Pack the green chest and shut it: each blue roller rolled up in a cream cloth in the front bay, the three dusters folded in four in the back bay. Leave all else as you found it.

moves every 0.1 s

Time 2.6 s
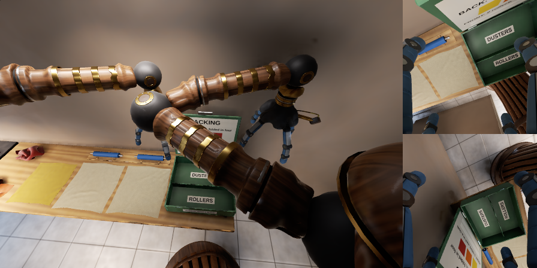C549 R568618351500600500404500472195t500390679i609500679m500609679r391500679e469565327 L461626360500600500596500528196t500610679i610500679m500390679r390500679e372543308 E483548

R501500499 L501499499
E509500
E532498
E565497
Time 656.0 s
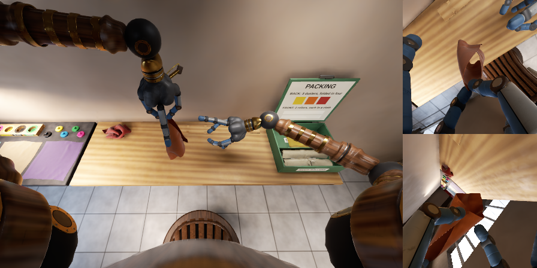C557 R512663357410543501499500400030t500475679i646500657m500525678r354500657e649616283 L467613347500600500599500517000t500509677i615500677m499491676r376500674e368525320 E500556

R485501493500500510500
R482502492500500510500
R482502492500500510500
R482502491501500510500
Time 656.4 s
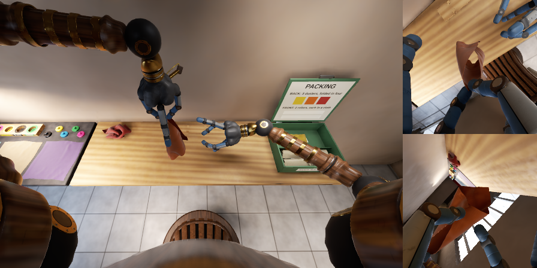C557 R505664354404529500500500400030t500475679i646500657m500525678r354500657e643629277 L467613347500600500599500517000t500509677i615500677m499491676r376500674e368525320 E500556

R481502491501500510500
R483502492500500510500
R484502492499500509500
R484502493500500506500
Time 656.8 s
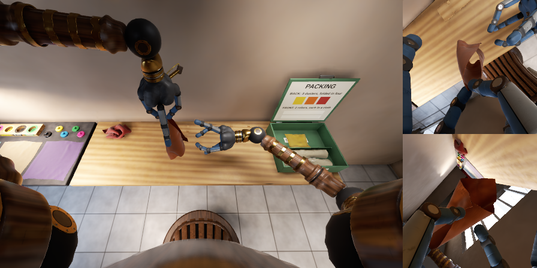C557 R497665350401515500500500400030t500475679i646500657m500525678r354500657e634641271 L467613347500600500599500517000t500509677i615500677m499491676r376500674e368525320 E500556

R485502495
R485501497
R484501498
R484501498
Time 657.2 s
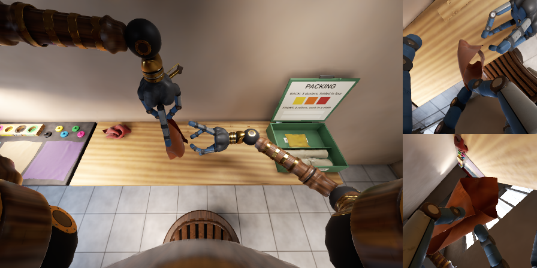C557 R490665350401514500500500400030t500475679i646500657m500525678r354500657e630644272 L467613347500600500599500517000t500509677i615500677m499491676r376500674e368525320 E500556

R486501498
R487501499e492505506
R488501499e491505506
R490501500e493503506
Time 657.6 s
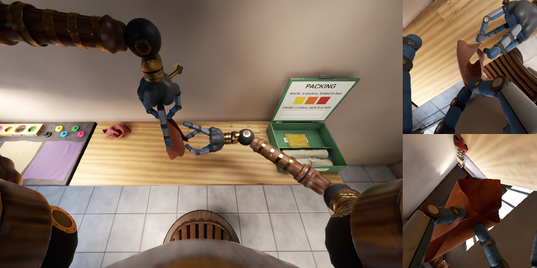C557 R485666350401514500500500400030t500475679i646500657m500525678r354500657e627645275 L467613347500600500599500517000t500509677i615500677m499491676r376500674e368525320 E500556

R493500500e495502505
R496500500
hold
hold
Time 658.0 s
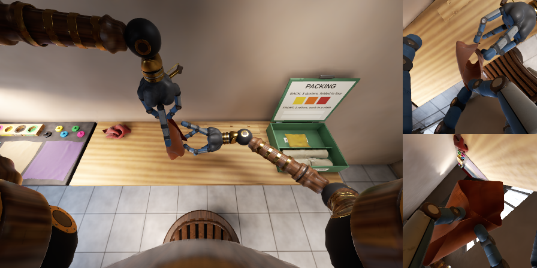C557 R483666350401514500500500400030t500475679i646500657m500525678r354500657e626646276 L467613347500600500599500517000t500509677i615500677m499491676r376500674e368525320 E500556

hold
hold
hold
hold
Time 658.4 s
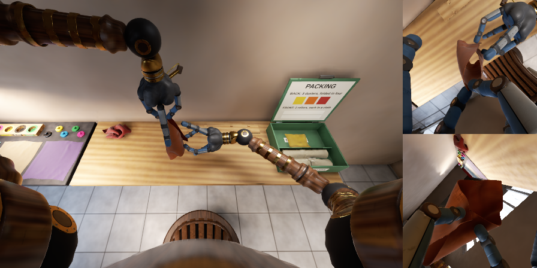C557 R483666350401514500500500400030t500475679i646500657m500525678r354500657e626646276 L467613347500600500599500517000t500509677i615500677m499491676r376500674e368525320 E500556

hold
hold
hold
hold
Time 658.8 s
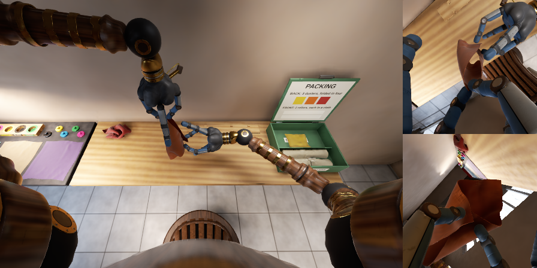C557 R483666350401514500500500400030t500475679i646500657m500525678r354500657e626646276 L467613347500600500599500517000t500509677i615500677m499491676r376500674e368525320 E500556

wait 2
R500499500
R499498503t500505498i498500502m500494497r502500502
R498498504t500502500i500500501m500499500r499500500
R498499504t500504501m500497501
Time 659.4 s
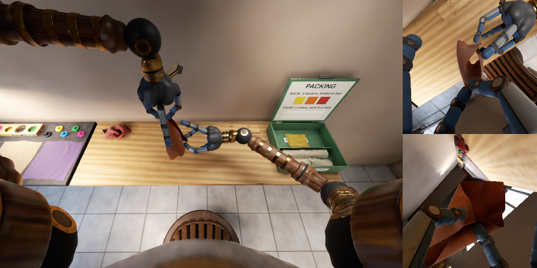C557 R483666352401514500500500400025t500478678i646500658m500522678r354500658e626645277 L467613347500600500599500517000t500509677i615500677m499491676r376500674e368525320 E500556

R499499504t500503501m500499502
Rt500504500m500496501
R500499500t500502499m500497499r501500501
Rt500507496i498500501m500489494r504500503
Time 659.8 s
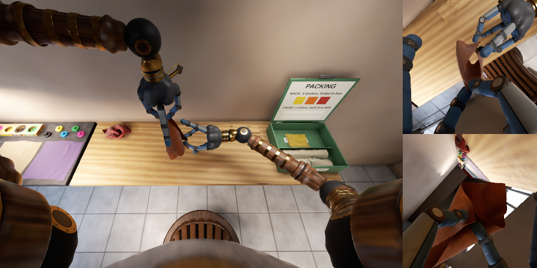C557 R483666353401514500500500400018t500482678i645500659m500519679r354500657e625645278 L467613347500600500599500517000t500509677i615500677m499491676r376500674e368525320 E500556

Rt500503500i501500499m500495500r501500500
Rt500504498i501500499m500493497r501500501
Rt500509495i499500500m500486492r506500505
Rt500499501i504500496m500501501r499500499
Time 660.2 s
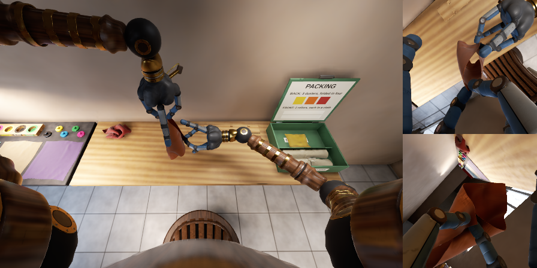C557 R483666353401514500500500400000t500489675i640500663m500508673r358500661e625645278 L467613347500600500599500517000t500509677i615500677m499491676r376500674e368525320 E500556

Rt500503499i502500498m500495498r502500502
Rt500509495i501500499m500486492r506500504
Rt500514491i496500503m500480486
Rt500513491i494500505m500481486r508500506
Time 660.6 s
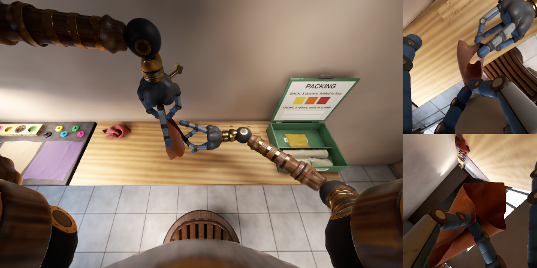C557 R482666353401514500500500400000t500490675i635500667m500508674r364500665e625645278 L467613347500600500599500517000t500509677i615500677m499491676r376500674e368525320 E500556

Ri495500504r508500505
Rt500513492i497500502r508500505
Ri497500502r508500505
Rr508500505
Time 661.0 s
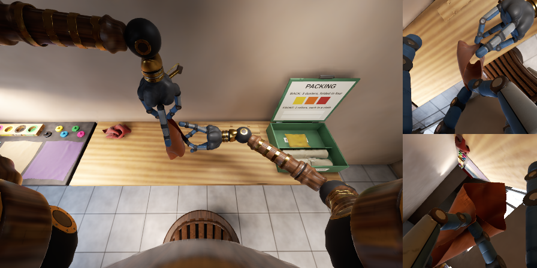C557 R483666353401514500500500400000t500490675i629500671m500508674r373500671e625645278 L467613347500600500599500517000t500509677i615500677m499491676r376500674e368525320 E500556

Rr509500505
Ri501500499r509500504
Rr507500504
Rr505500502
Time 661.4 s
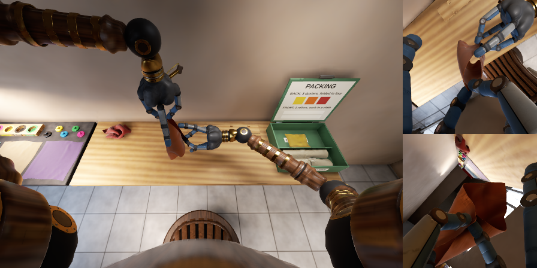C557 R483666353401514500500500400000t500490675i625500674m500508674r382500676e625645278 L467613347500600500599500517000t500509677i615500677m499491676r376500674e368525320 E500556

hold
hold
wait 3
R503497499500500497500 L501500500500504500500
R506494499500500494500 L501500500500507500500
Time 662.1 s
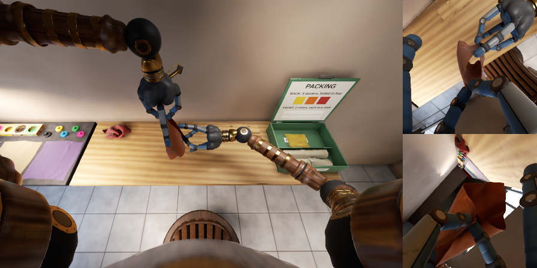C557 R483665353401516500500500400000t500490675i624500674m500508674r385500677e626644279 L467613347500600500599500515000t500509677i615500677m499491676r376500674e368525320 E500556

R509492499501500493500 L501499501500508500500
R511491499501500493500 L501499501500508500500
R513491500501500492500 L501499501500508500500
R513490500501499493500 L501499502500508500500
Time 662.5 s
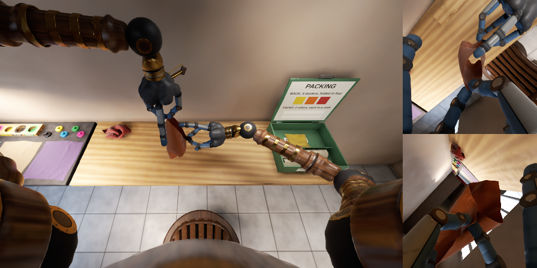C557 R488663353404527501499501400000t500490675i624500674m500508674r385500677e635633286 L468613348500600500600500502000t500509677i615500677m499491676r376500674e368527321 E500556

R514489500501499493500 L501499503500508500500
R514488500500500493500 L501500503501508500500
R515488500501500493500 L501500504501508500500
R515489501501499493500e512475510 L501499504500508500500
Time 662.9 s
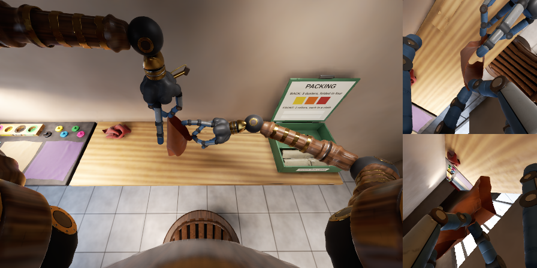C557 R494658353407537501500502400000t500490675i624500674m500508674r385500677e643619291 L468613350500600500599500490000t500509677i615500677m499491676r376500674e369528322 E500556

R515489502501499493500 L501499504500508500500
R514489502500500493500 L501499503500508500500
R513490502500500493500 L501499503500508500500
R512490502501499493500 L502499504501508500500
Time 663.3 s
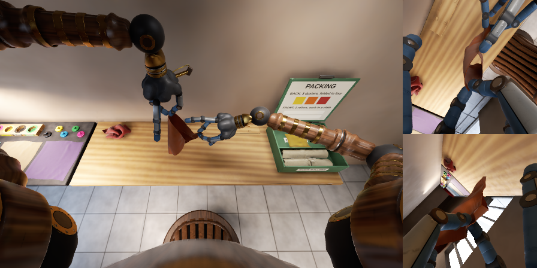C557 R501654355412547501501502400000t500490675i624500674m500508674r385500677e648607295 L469613352500600500597500478000t500509677i615500677m499491676r376500674e369530323 E500556

R512490503501499492500 L502500505501509500500
R512490504501499490500m500481487 L501501505500510500500
R512490504501499490500 L501503505500510500500
R511490504501499490500 L501505505500509500500
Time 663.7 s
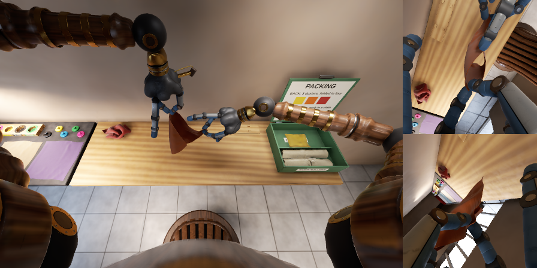C557 R506651357419558500502504400000t500490675i624500674m500507674r385500677e650591302 L470614355500600500593500464000t500509676i615500677m499491676r376500674e370532324 E500556

R511490504501499490500 L501506505500509500500
R511490505501499490500 L501507505501510500500
R511490505501499490500 L502508506501510500500
R511490505501499490500 L502508506500509500500
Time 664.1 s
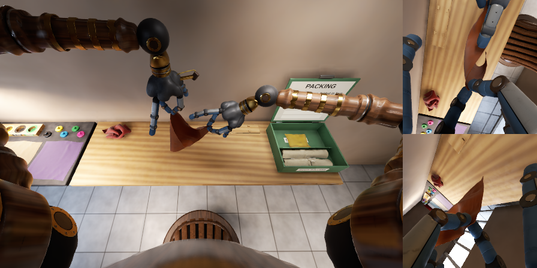C557 R512647359429570500504504400000t500490675i624500674m500507674r385500677e650575307 L471617358500600500587500450000t500509676i615500677m499491676r376500674e371535326 E500556

R512492504501499490500 L502509506500509500500
R511492504501498490500 L502510507501510500500
R510493505501499490500 L502510507501510500500
R510494505501499490500 L502510506500509500500
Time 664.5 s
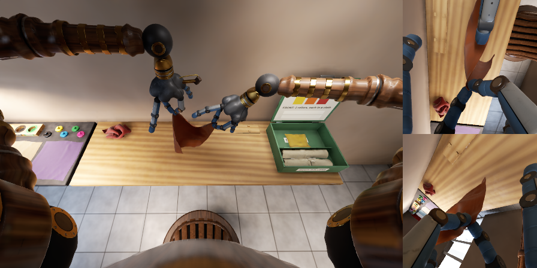C557 R517644362440580500507505400000t500490675i624500674m500507674r385500677e648561312 L472622361500600500578500438000t500509676i615500677m499491676r376500674e373539329 E500556

R509495504501499490500 L502510506500509500500
R509496505501499490500 L501509507501510499500
R508498505501499490500 L501509507501509499500
R508499505501499490500 L502510507500508500500
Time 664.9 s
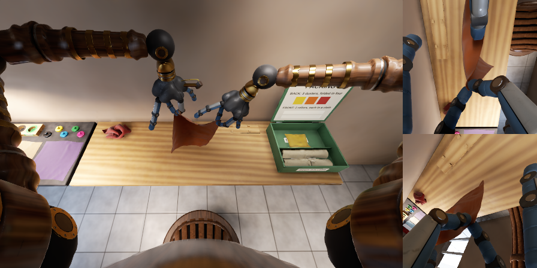C557 R522643364452588500509505401000t500490675i624500674m500507674r385500677e643550316 L472626365501600500569500427000t500509676i615500677m499491676r376500674e374543330 E500556

R508499506500498490500 L502511507500508500500
R507499508500498490500 L502512508500508500500
R506499508501499490500 L502512509501508500500
R507498509501499490500 L502512509501508500500
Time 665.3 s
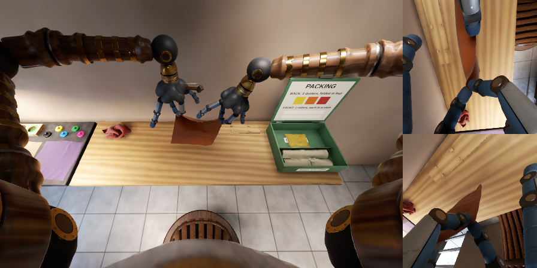C557 R526643368466594500512504401000t500490675i624500674m500507674r385500677e637542321 L474632369500600500559500419000t500509676i615500677m499491676r376500674e376547332 E500556

R506498508500499490500 L502513508501508500500
R506499508500499490500 L502513507500508500500
R505499508501498490500 L502512507500508500500
R504499508501498490500 L502511508501508500500
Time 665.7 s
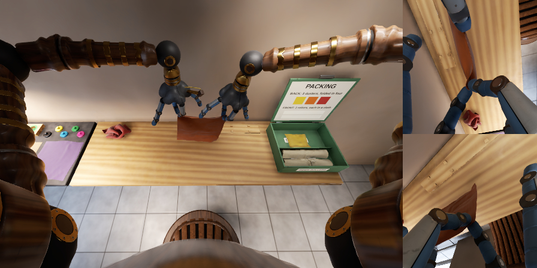C557 R529643372480598500514502401000t500490675i624500674m500507674r385500677e629536326 L475638373500600500549500413000t500509676i615500677m499491676r376500674e379550335 E500556

R503499508501499490500 L501510507501508500500
R503499506501499490500 L501509505500508500500
R502499504500499490500 L501507504500508500500
R501499503500499490500 L502505503501507500500
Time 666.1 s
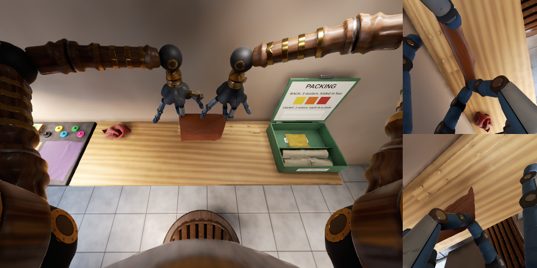C557 R531643375495600500516501401000t500490675i624500674m500507674r385500677e620531331 L475642376500600500537500407000t500509676i615500677m499491676r376500674e380553336 E500556

L501503501501505500500
R500499500501500498500
hold
hold
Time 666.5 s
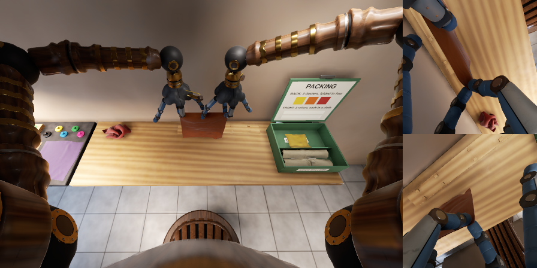C557 R532643376500600500517500401000t500490675i624500674m500507674r385500677e617529333 L476643376500600501533500406000t500509676i615500677m499491676r376500674e381554336 E500556

hold
hold
hold
hold
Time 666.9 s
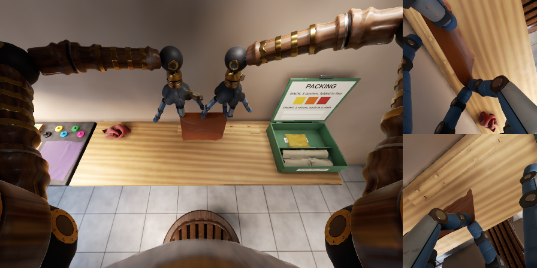C557 R532643376500600500517500401000t500490675i624500674m500507674r385500677e617529333 L476643376500600501533501406000t500509676i615500677m499491676r376500674e381554336 E500556

hold
hold
hold
hold
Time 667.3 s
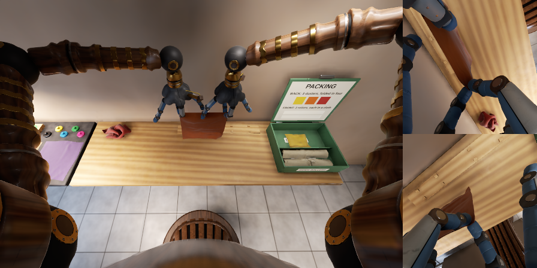C557 R532643376500600500517500401000t500490675i624500674m500507674r385500677e617529333 L476643376500600501533501406000t500509676i615500677m499491676r376500674e381554336 E500556

hold
hold
hold
hold
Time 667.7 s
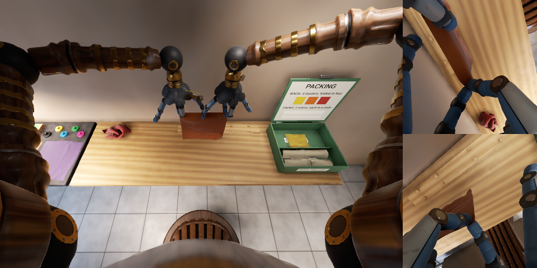C557 R532643376500600500517500401000t500490675i624500674m500507674r385500677e617529333 L476643376500600501533501406000t500509676i615500677m499491677r376500674e381554336 E500556

hold
hold
hold
hold
